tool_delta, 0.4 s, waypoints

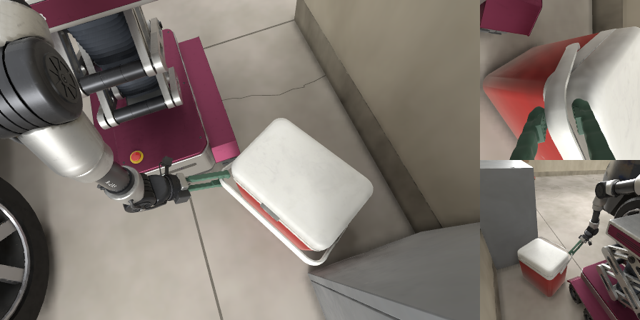R -117 757 228, 68 66 32, 56 -74 37, 29. Camera 1076, -7 93 35, 100 8 0

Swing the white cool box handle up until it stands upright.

R509570490507508479499
